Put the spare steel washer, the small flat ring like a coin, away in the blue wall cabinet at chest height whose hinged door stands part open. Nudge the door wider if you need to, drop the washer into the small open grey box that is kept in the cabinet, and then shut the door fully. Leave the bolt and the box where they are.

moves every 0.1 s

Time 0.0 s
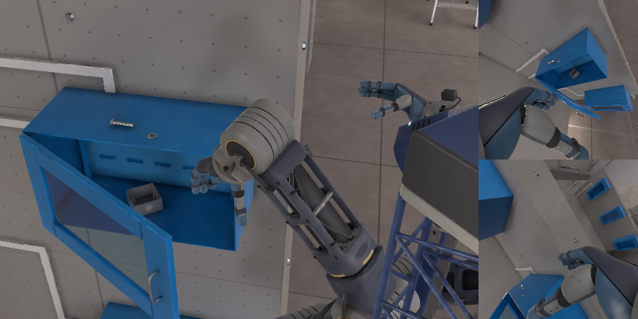C536 R571650513401507492491486599081t513490603i518589604m503590605r489590602e625677414 L496645424500600499555499416081t513510603i518411604m503411605r489410602e552665387

hold
Rm500499500
Ri498500500m500484499r500491501
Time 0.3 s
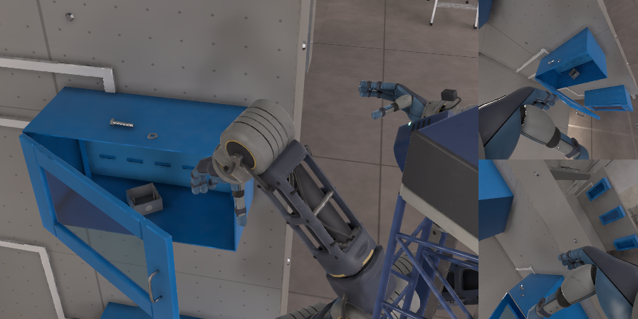C536 R571650513401507492491486599081t513490603i518589604m503589605r489590602e625677414 L496645424500600499555499416081t513510603i518411604m503411605r489410602e552665387

Ri496500500m500463488r500464495
Ri496500500m501452468r502446473
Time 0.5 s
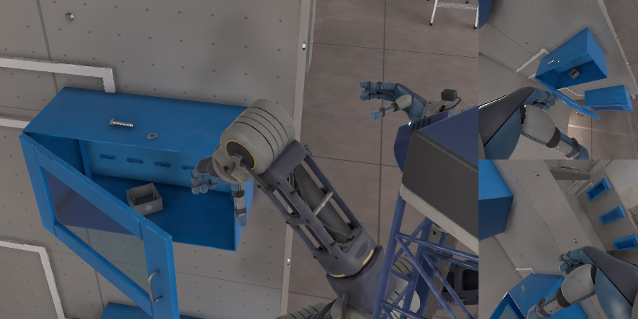C536 R571650513401507492491486599074t513490603i515589604m503563600r489567602e625677414 L496645424500600499555499416081t513510603i518411604m503411605r489410602e552665387

Ri497500500m502463463r502456456
Rm502483472r502479460
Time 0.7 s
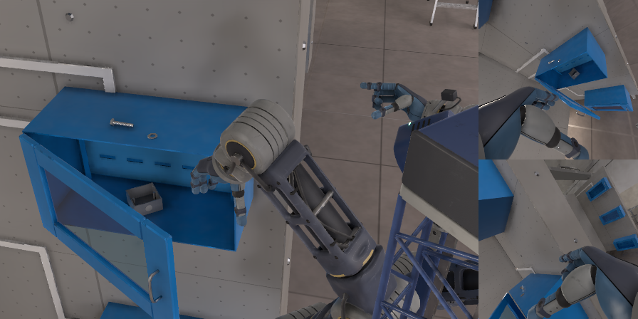C536 R571650513401507492491486599061t513490603i513589604m505538573r491534570e625677414 L496645424500600499555499416081t513510603i518411604m503411605r489410602e552665387

hold
Rm500499494
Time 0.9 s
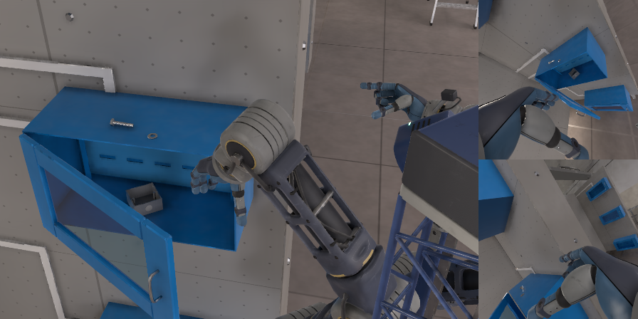C536 R571650513401507492491486599061t513490603i513589604m505536566r491534558e625677414 L496645424500600499555499416081t513510603i518411604m503411605r489410602e552665387

Rt500501500i500499500m500500496r500500497
R497500501500500498500t500508501i499491500
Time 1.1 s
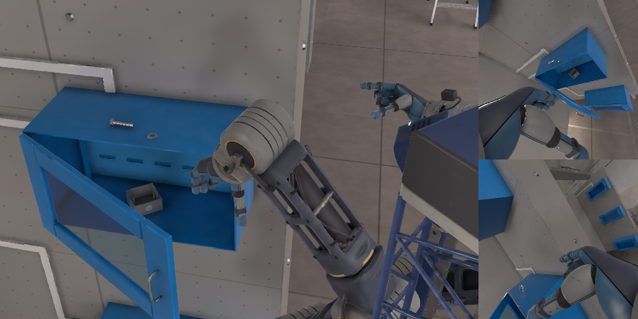C536 R570650513401508492491486599059t513490603i513588604m505536563r491534556e625677414 L496645424500600499555499416081t513510603i518411604m503411605r489410602e552665387

R492501503500499494500t500512496i500487494
R486502506501498490500t500515490i500485488
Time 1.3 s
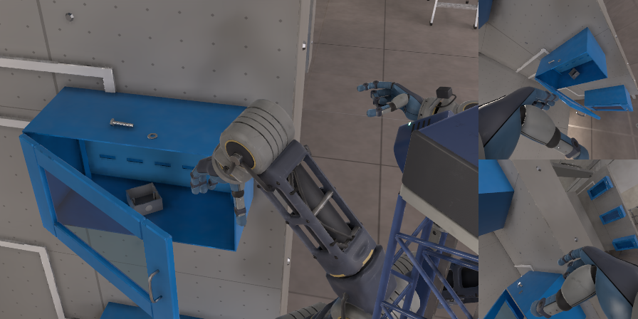C536 R568651514401513491490487599045t513499603i513577602m505537563r491534556e624675415 L496645424500600499555499416081t513510603i518411604m503411605r489410602e552665387

R481504508502497487500t500513487i500489488 L501499499
R476505509502497484500t500511489i500490492
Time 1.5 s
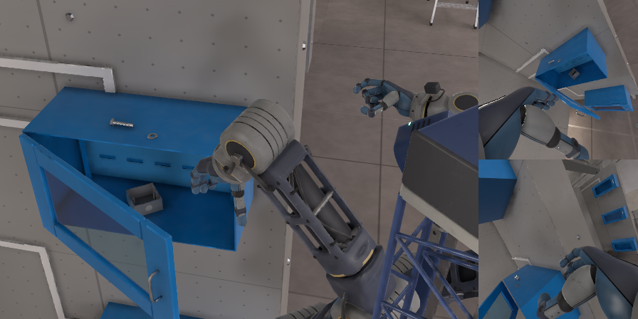C536 R563652516404524489486486598033t513508594i513569593m505537563r491534556e622672418 L496645424500600499555499416081t513510603i518411604m503411605r489410602e552665387

R473505511502497483500t500504498i500501500
R471505512503496483500t500505499i501495498m500500498r500500499
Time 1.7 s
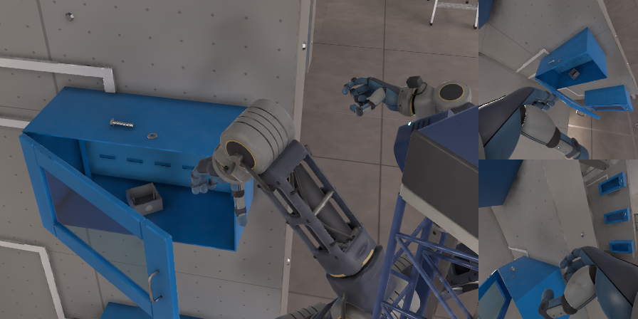C536 R557654519408537488482487597029t513511592i513568593m505537563r491534556e619669422 L496645424500600499555499416081t513510603i518411604m503411605r489410602e552665387

R470506511503496483500t500504499i500496499m500500499r501500500
R468507511504496483500t500505497i501494497r500500499
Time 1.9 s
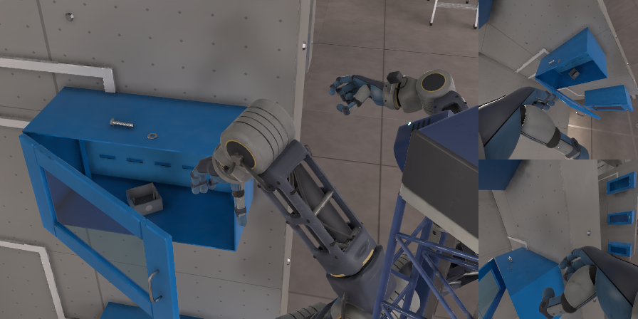C536 R551656521414549486477487596024t513514591i513564591m505537561r492534555e616665427 L496645424500600499555499416081t513510603i518411604m503411605r489410602e552665387

R466507513504495483500t501514496i502487496m500500498r500500498
R462508515504495484500t500502499i500497499m500500501r499500500
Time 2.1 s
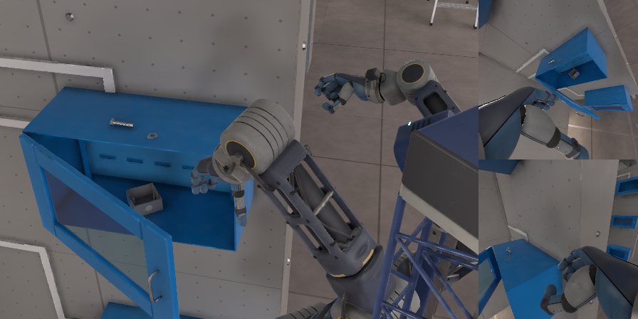C536 R543658524421560484471487595014t513520589i515558589m505537561r492534554e612661432 L496645424500600499555499416081t513510603i518411604m503411605r489410602e552665387

R458510516505494485500t501507498i501492498m500500499r500500499
R455510517505493487500t500494502i499506503m500500502r500500502
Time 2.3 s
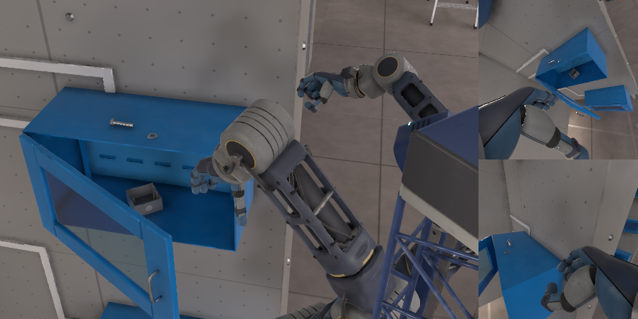C536 R533660527429569483465487593012t514521589i515556589m505537561r491534554e608658438 L496645424500600499555499416081t513510603i518411604m503411605r489410602e552665387

R452510518504493490500t500495501
R451510518503494492500i499507502r500500501
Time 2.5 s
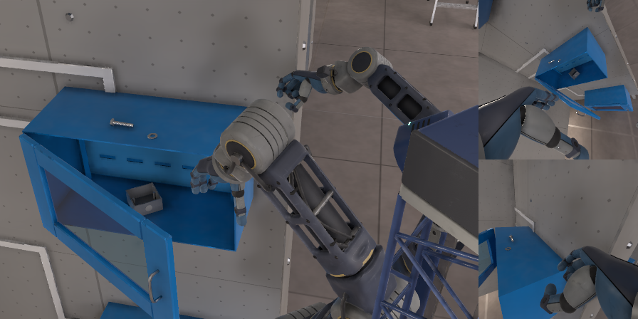C536 R523663531436574482460487591019t514517590i514561591m505536562r491534556e604655446 L496645424500600499555499416081t513510603i518411604m503411605r489410602e552665387

R451510516502494494500
R451509514501496496500
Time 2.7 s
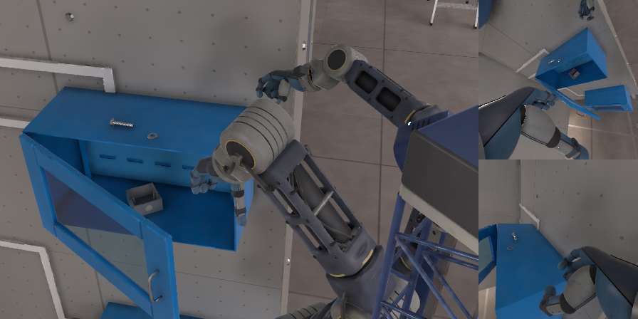C536 R512665535440577480455488589021t514516590i514563591m505537562r491534555e599653455 L496645424500600499555499416081t513510603i518411604m503411605r489410602e552665387

R450507513500497496500
R450506511499499496500
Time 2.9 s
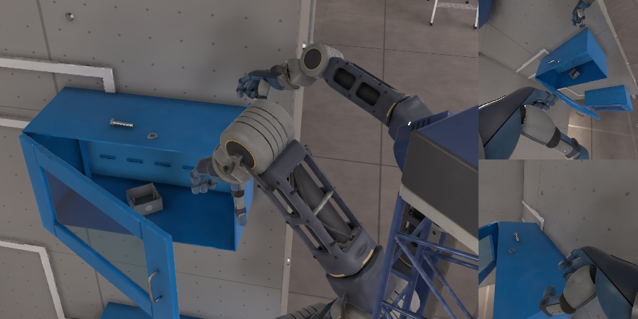C536 R501667538443579479453490588021t514516590i514563591m505537562r491534555e594652463 L496645424500600499555499416081t513510603i518411604m503411605r489410602e552665387

R449506510498500496500
R449507508498501496500
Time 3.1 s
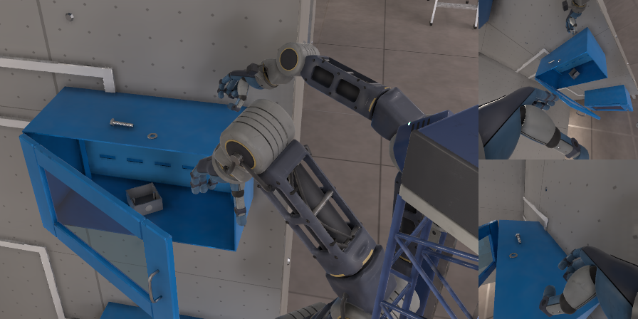C536 R490669540446581477453493588022t514516590i514563591m505537562r491534555e589652472 L496645424500600499555499416081t513510603i518411604m503411605r489410602e552665387

R449508507498502497500
R450511505498502497500
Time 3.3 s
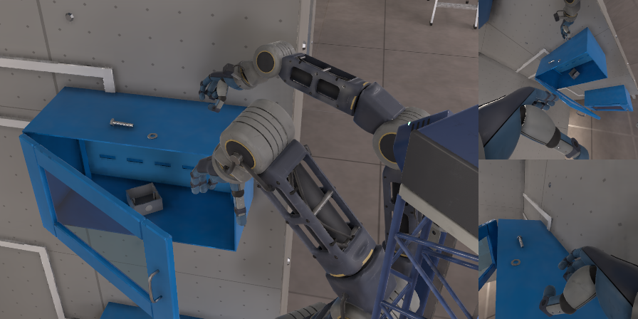C536 R478671541447582477454496589022t514516590i514563591m505537562r491534555e582653481 L496645424500600499555499416081t513510603i518411604m503411605r489410602e552665387

R451514503498501497500
R453517499499501497500
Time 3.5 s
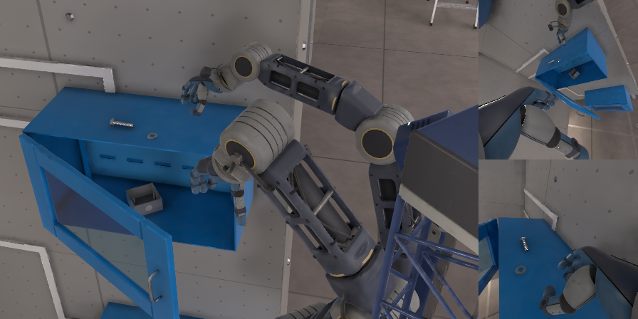C536 R468674542450583476455499589022t514516590i514563591m505537562r491534555e575656488 L496645424500600499555499416081t513510603i518411604m503411605r489410602e552665387

R457520496500501498500
R466519495500501499500
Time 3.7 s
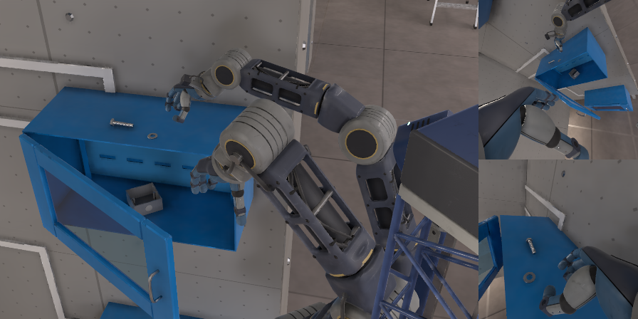C536 R458679541451584476455500589022t514516590i514563591m505537562r491534555e567659492 L496645424500600499555499416081t513510603i518411604m503411605r489410602e552665387

R476515495
R487509496
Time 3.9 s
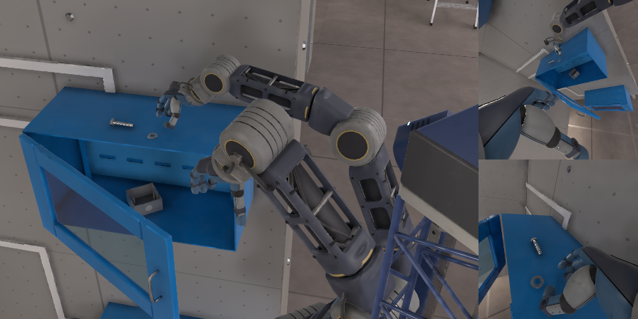C536 R454682540451584476456500590022t514516590i514563591m505537562r491534555e563661494 L496645424500600499555499416081t513510603i518411604m503411605r489410602e552665387

R496503497500500500500
hold
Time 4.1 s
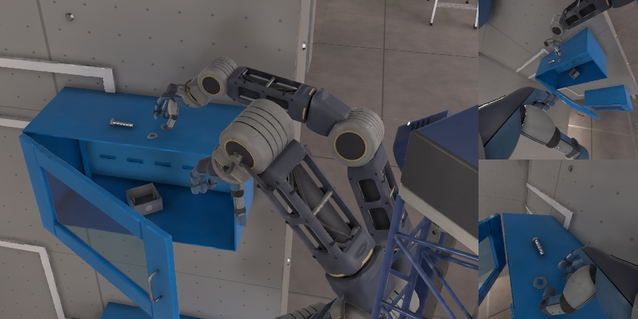C536 R453683539451584476456500590022t514516590i514563591m505537562r491534555e562661494 L496645424500600499555499416081t513510603i518411604m503411605r489410602e552665387

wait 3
R502498498
R503498498
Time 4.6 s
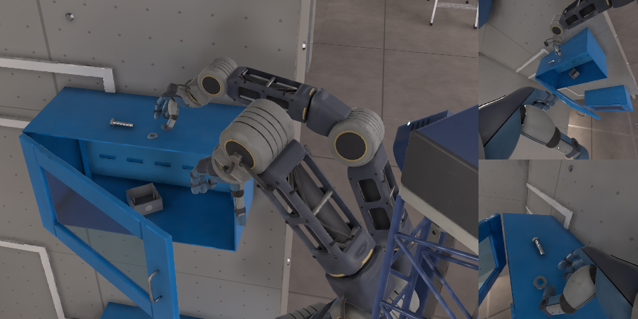C536 R453683539451584476456500590022t514516590i514563591m505537562r491534555e562661494 L496645424500600499555499416081t513510603i518411604m503411605r489410602e552665387

hold
hold
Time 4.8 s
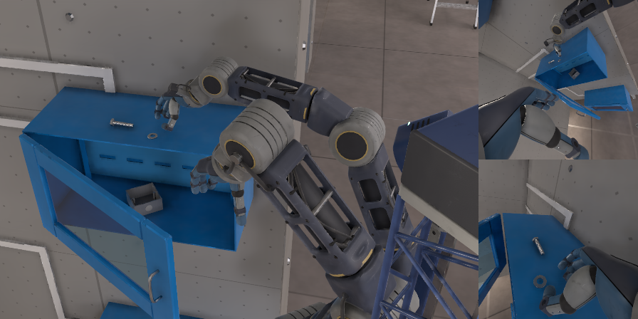C536 R454682539451584476456500590022t514516590i514563591m505537562r491534555e562661494 L496645424500600499555499416081t513510603i518411604m503411605r489410602e552665387

hold
R495504497
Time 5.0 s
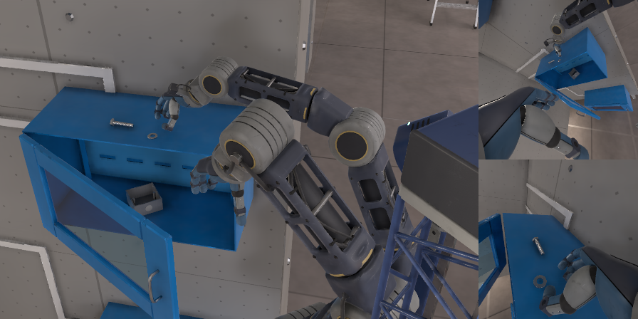C536 R454683539451584476456500590022t514516590i514563591m505537562r491534555e562661494 L496645424500600499555499416081t513510603i518411604m503411605r489410602e552665387

R489510495
R488514494
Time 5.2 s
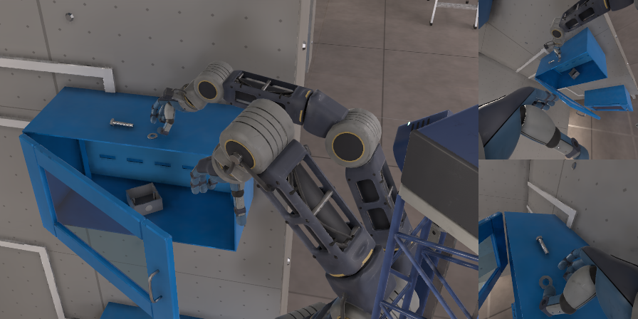C536 R450686538451584476456500590022t514516590i514563591m505537562r491534555e560661494 L496645424500600499555499416081t513510603i518411604m503411605r489410602e552665387

R491514496
R495512497
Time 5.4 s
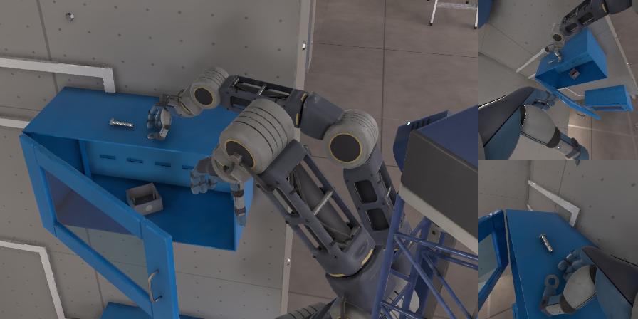C536 R448689537451584476456500590022t514516590i514563591m505537562r491534555e559662494 L496645424500600499555499416081t513510603i518411604m503411605r489410602e552665387

R499510498
R501506499
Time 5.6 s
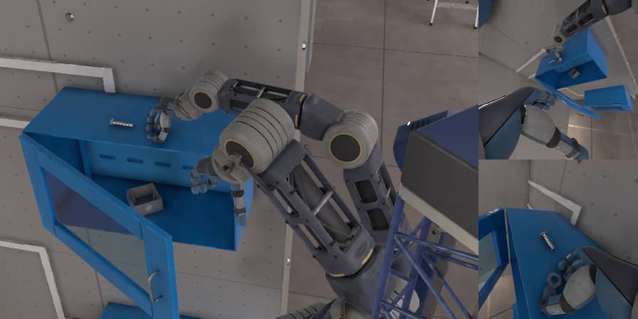C536 R448690537451584476456499590021t514516590i514563591m505537562r491534555e559662494 L496645424500600499555499416081t513510603i518411604m503411605r489410602e552665387

R501505499
hold
Rt500504501i500496501
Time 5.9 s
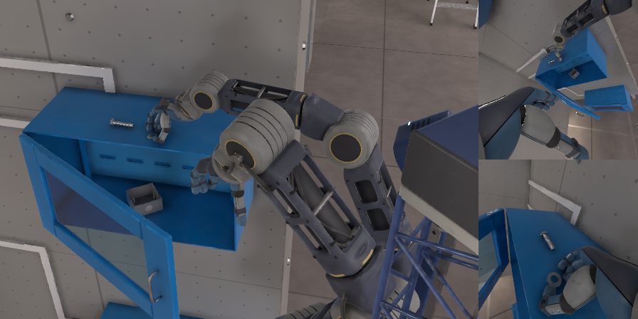C536 R448690537451584476456499590021t514516590i514563591m505537562r491534555e559662494 L496645424500600499555499416081t513510603i518411604m503411605r489410602e552665387

hold
Ri500496501
